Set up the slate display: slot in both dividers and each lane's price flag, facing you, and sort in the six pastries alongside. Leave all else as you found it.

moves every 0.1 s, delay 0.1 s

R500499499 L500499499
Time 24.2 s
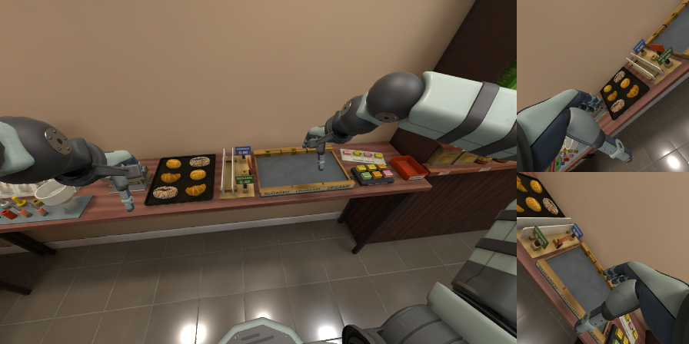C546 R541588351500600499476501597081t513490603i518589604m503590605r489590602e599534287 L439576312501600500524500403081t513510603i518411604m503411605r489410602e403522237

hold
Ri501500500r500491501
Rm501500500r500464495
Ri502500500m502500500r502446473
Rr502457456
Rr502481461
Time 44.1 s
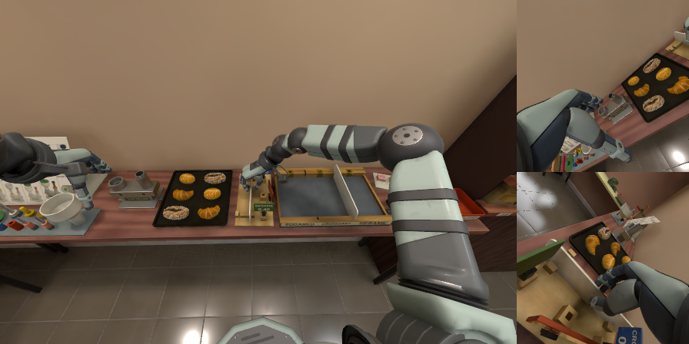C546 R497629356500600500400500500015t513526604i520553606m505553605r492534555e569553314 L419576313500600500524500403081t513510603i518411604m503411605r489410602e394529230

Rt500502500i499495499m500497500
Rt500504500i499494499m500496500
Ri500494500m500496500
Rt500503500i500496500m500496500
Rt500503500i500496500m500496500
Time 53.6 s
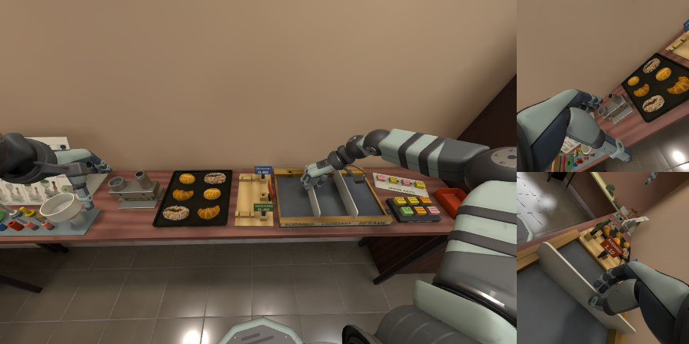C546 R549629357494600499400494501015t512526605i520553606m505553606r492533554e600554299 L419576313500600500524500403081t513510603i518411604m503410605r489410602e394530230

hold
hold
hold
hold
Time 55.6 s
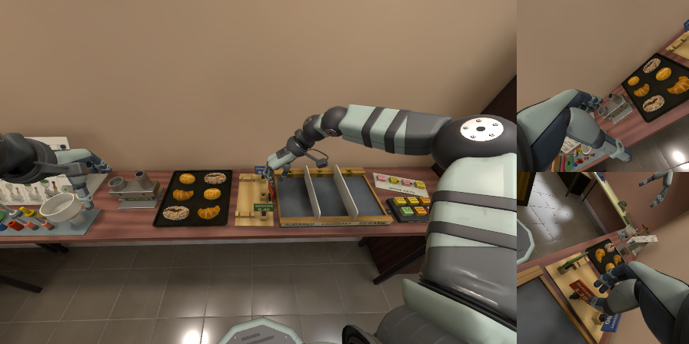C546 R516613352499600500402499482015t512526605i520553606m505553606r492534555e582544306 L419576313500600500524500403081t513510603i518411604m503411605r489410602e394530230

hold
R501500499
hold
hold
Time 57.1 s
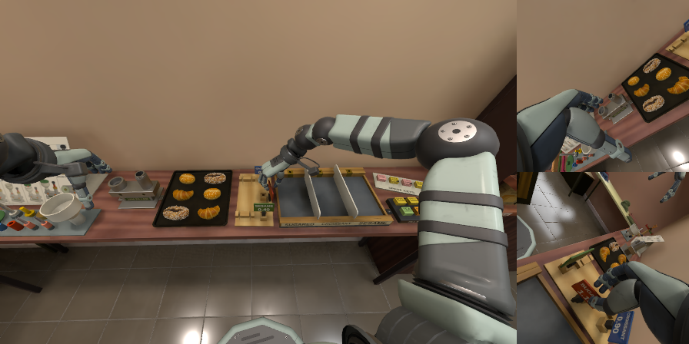C546 R513621351500600500402500480015t512526605i520553606m505553606r492534555e580548309 L419576313500600500524500403081t513510603i518411604m503410605r489410602e394530230

hold
hold
Rt500502500i500497500m501498500
R500499499t500506500i500494500m501494500
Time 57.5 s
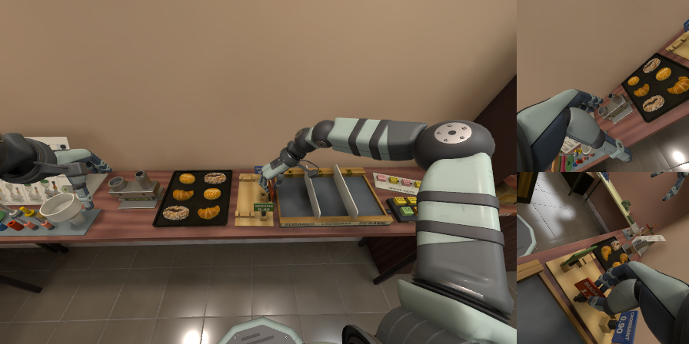C546 R513623351500600501402500480015t512526605i520553606m505553606r492534555e580548309 L419576313500600500524500403081t513510603i518411604m503411605r489410602e394530230

Ri500493500
Rt500505500i500493500m500494500
Rt500505500i500493500m500494500
Rt500505500m500494500
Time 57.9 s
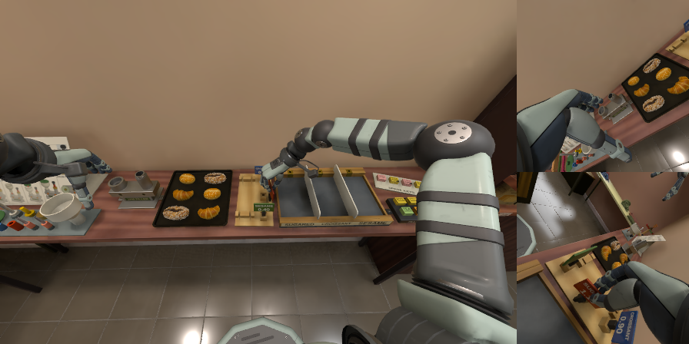C546 R513623351500600501402500480003t512531605i521546606m506547606r492534555e580548309 L419576313500600500524500403081t513510603i518411604m503411605r489410602e394530230

Rt501507498i499495498m499497498
Rt502519492i497491496m499492495r500500498
Rt504530483i496488493m498488491
Rt506533481i496488493m498486491r500500497
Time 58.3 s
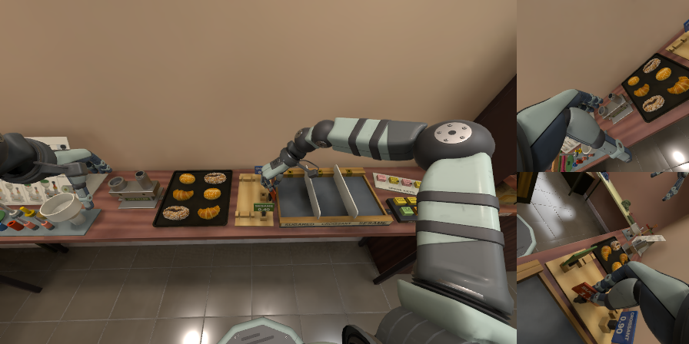C546 R513623351500600501402500480000t511532605i520541605m506545605r492534554e580548309 L419576313500600500524500403081t513510603i518411604m503411605r489410602e394530230

Rt506533482i497485493m497484491
Rt506531483i497483492r500500498
Rr500500498
hold
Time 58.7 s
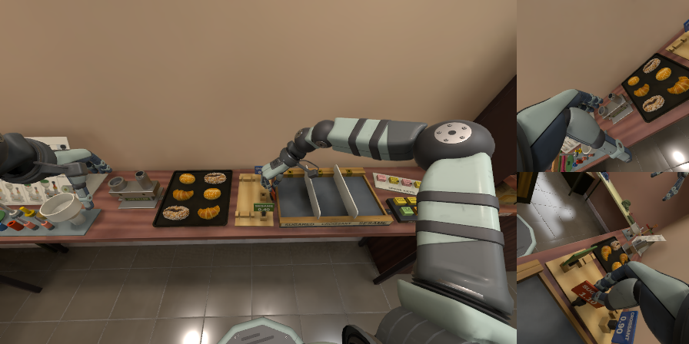C546 R513623351500600501402500480000t511534604i521543606m506545606r492534551e580548309 L419576313500600500524500403081t513510603i518411604m503411605r489410602e394530230

R500498499t506531483i495484492m497482489r500500498
R500491499
R501483499t507531483r500500498
R501479499
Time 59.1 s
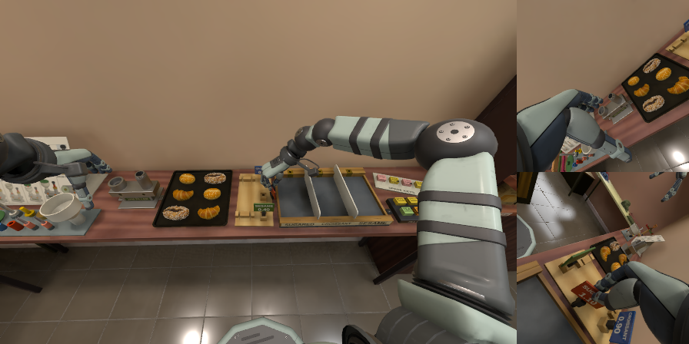C546 R513621351500600501402500480000t511534604i519543606m506545606r492534550e580548309 L419576313500600500524500403081t513510603i518411604m503410605r489410602e394530230

R500480499
R500488499r500501499
hold
hold
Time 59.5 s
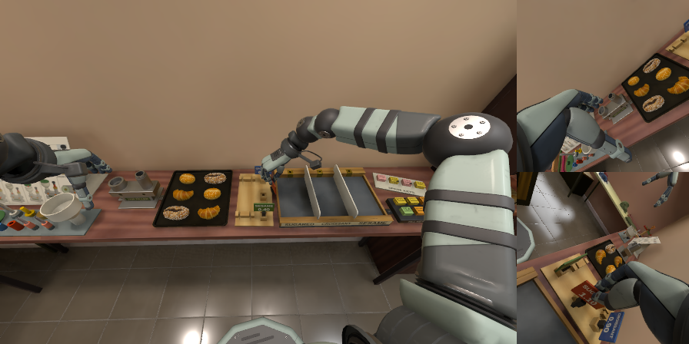C546 R513614351500600501402500480000t511534604i519543606m506545606r492534548e580544307 L419576313500600500524500403081t513510603i518411604m503410605r489410602e394530230

R503499503500507501500
R506498507500515501500r500501499
R511497513500525502500
R513496517500533503500e522510493
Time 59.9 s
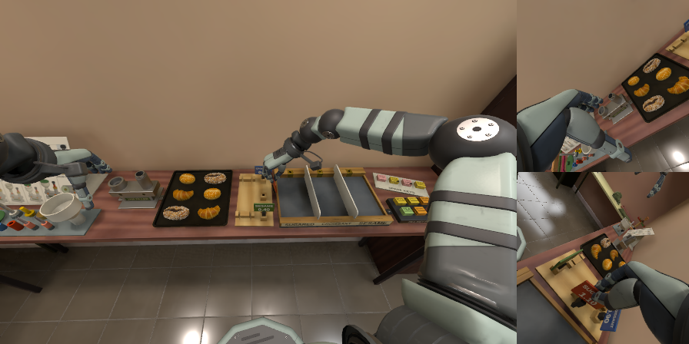C546 R515614354499600501400499496000t511534604i519543606m506545606r492535547e583545306 L419576313500600500524500403081t513510603i518411604m503411605r489410602e394530230

R515496520500537503500
R516496520500539503500
R515495520501539503500
R514495520502538503500
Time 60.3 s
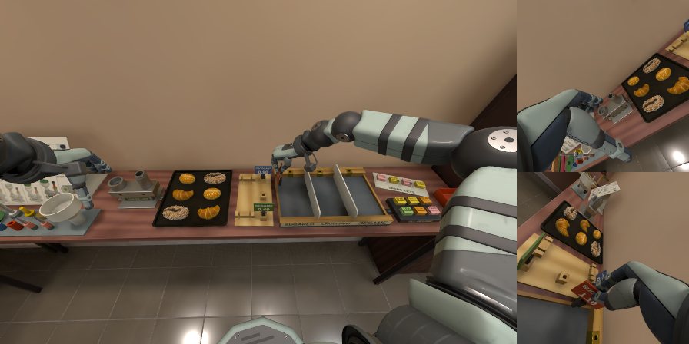C546 R521613363495600502413495549000t511534604i519543606m506545606r492535547e591547303 L419576313500600500524500403081t513510603i518411604m503410605r489410602e394529230

R514496520502538503500
R514497520502538502500
R514496519502538502500e486495507
R513496519503538502500e479494510
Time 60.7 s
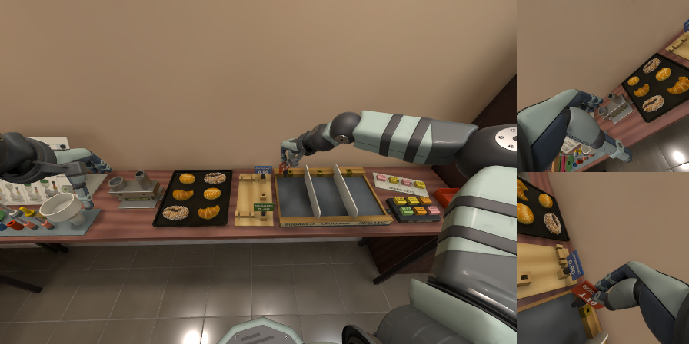C546 R527612372495600508453491588000t511534604i519543606m506545606r492535547e591546302 L419576313500600500524500403081t513510603i518411604m503411605r489410602e394529230

R513497519503537501500e471493513
R512499518503534500500
R511504515502524500500
R509510509501513500500
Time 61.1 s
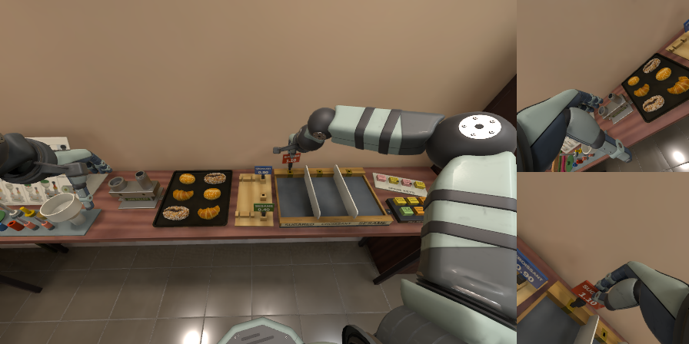C546 R532611381499599514504486599000t511534604i519543606m506545606r492535547e581544306 L419576313500600500524500403081t513510603i518411604m503410605r489410602e394530230

R506508504501506500500
Ri497484493m497482488r499501500
hold
hold
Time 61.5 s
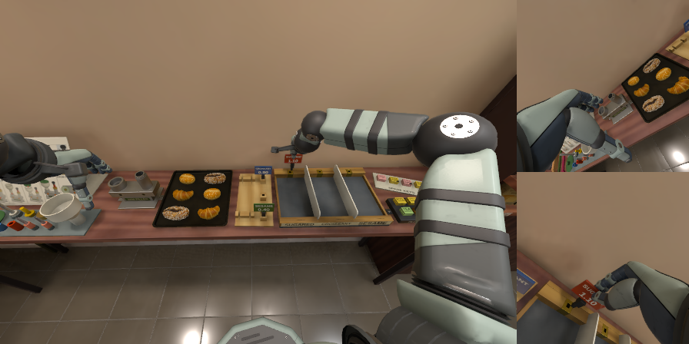C546 R534614383500599514512486598000t512534604i519543606m506545605r491536547e577545308 L419576313500600500524500403081t513510603i518411604m503411605r489410602e394530230

hold
hold
R499502500
R498505500
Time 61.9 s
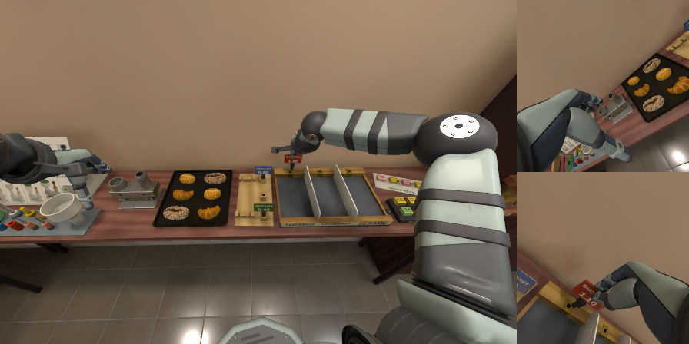C546 R534614383500599514512486598000t512534604i519543606m506544605r491536547e577545308 L419576313500600500524500403081t513510603i518411604m503411605r489410602e394530230

R498506500
R499506500
R500507500
R500507499
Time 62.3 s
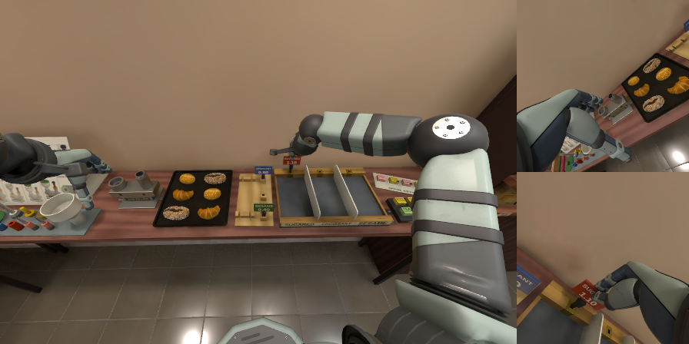C546 R534617383500599514512486598000t512534604i519543606m506544605r491536547e576546309 L419576313500600500524500403081t513510603i518411604m503411605r489410602e394530230

hold
hold
hold
R501501499500499501500
R501502499
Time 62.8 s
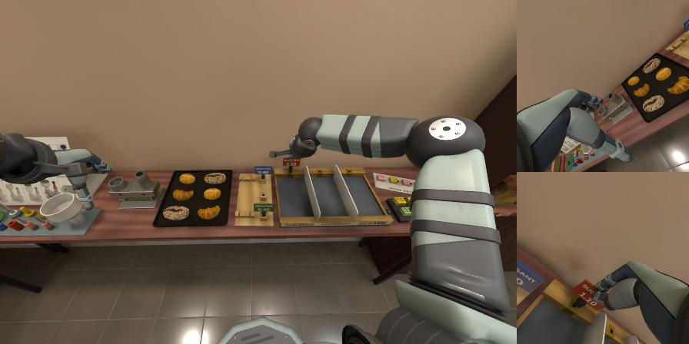C546 R533619383500599514511486598000t512534604i519543606m506544605r491536547e576547310 L419576313500600500524500403081t513510603i518411604m503410605r489410602e394530230

R502504499501498502500
R502505499501497502500
R502505499500497502500
R501504499500498501500
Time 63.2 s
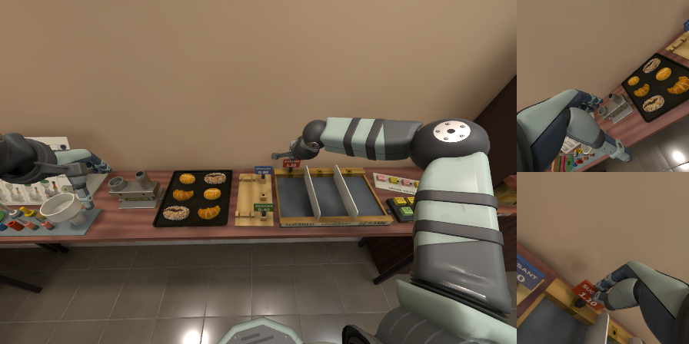C546 R534620383497599515509485599000t512534604i519543606m506544605r491536547e579548310 L419576313500600500524500403081t513510603i518411604m503411605r489410602e394530230

R501502499
Rt505524488i498489495m498486492
Rt502509497i499496499m499495498
Rt500499500i499500500m500501500
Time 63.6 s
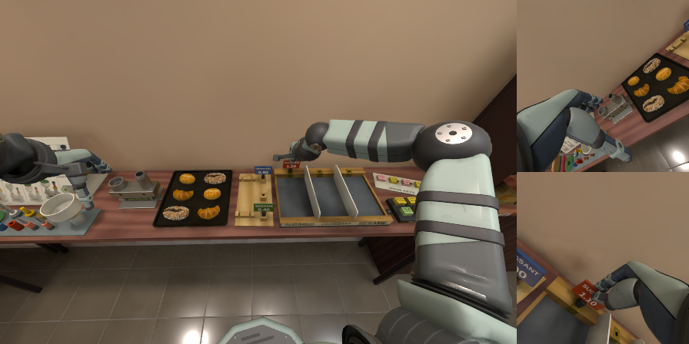C546 R534622383496599515507486599000t512534604i521543606m506545605r491536547e580549309 L419576313500600500524500403081t513510603i518411604m503410605r489410602e394530230

Ri499500500
Ri499500500
Rt500500499i499501500m500501499
Rt500498499i499504500m500503499
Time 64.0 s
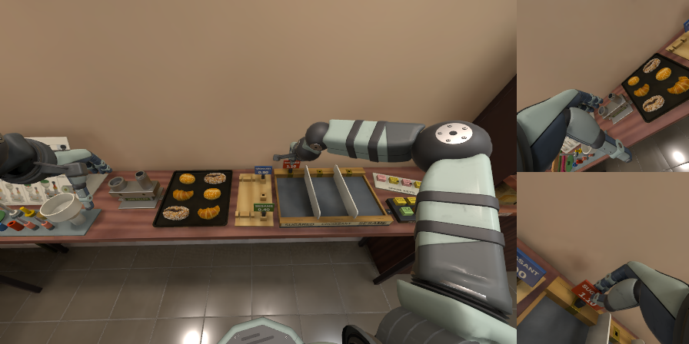C546 R534622383496599515507486599001t512531605i520545606m506546606r491536547e580549309 L419576313500600500524500403081t513510603i518411604m503411605r489410602e394530230

Rt500494499i499509499m500507499r500499502
Rt501492500i500513499m500507500r501498505
Rt501495501i501509499m500504501r501498506
Rt501499501i502503500r500499505
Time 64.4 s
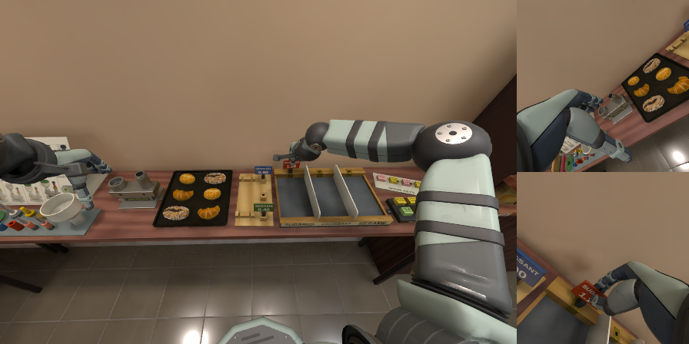C546 R534622383496599515507486599012t512526604i518551606m506552605r491535549e580549309 L419576313500600500524500403081t513510603i518411604m503410605r489410602e394530230

Ri501499500r500499504
hold
Rm499500500
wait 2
R500491499
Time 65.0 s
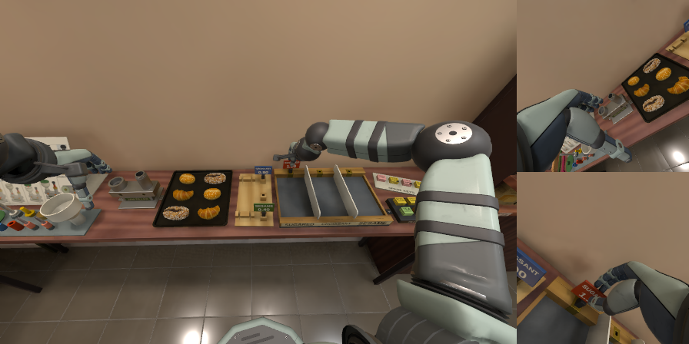C546 R534622383496599515507486599016t513525605i520554605m505553606r492533555e580549309 L419576313500600500524500403081t513510603i518411604m503411605r489410602e394530230

R500482498
R496475493500499500500
R492475484499499500500
R483484470497499500500
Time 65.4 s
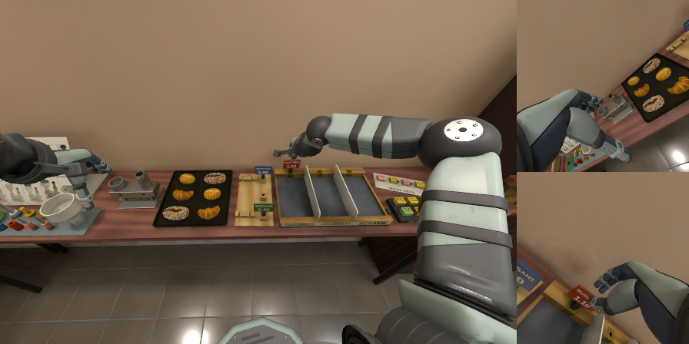C546 R533616382496599515507486599016t513525605i520554605m505553606r492533555e580546308 L419576313500600500524500403081t513510603i518411604m503411605r489410602e394530230

R475495456496498499500e492489497
R471501450496498498500e487490499
R471501449495498499500
R472501449495498499500
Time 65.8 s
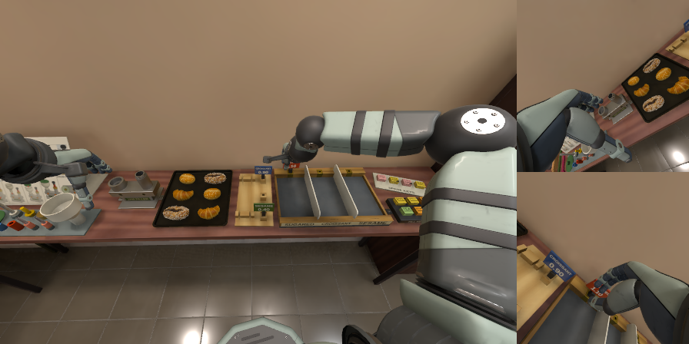C546 R524612366497599510504490599016t513525605i520554605m505553606r492533555e577540306 L419576313500600500524500403081t513510603i518411604m503411605r489410602e394530230

R472501450495498499500
R473502452495498499500e468480494
R475502456496498499500e468480492
R482501466497499499500
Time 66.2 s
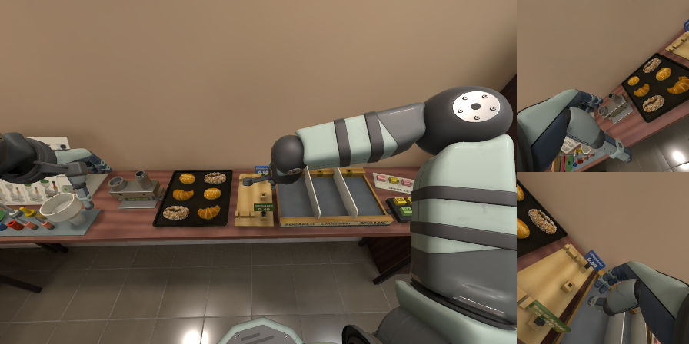C546 R513613344499600503501497600016t513525605i520554605m505553606r492533555e566532304 L419576313500600500524500403081t513510603i518411604m503411605r489410602e394529230

R489500477497499499500
R495500489
hold
hold
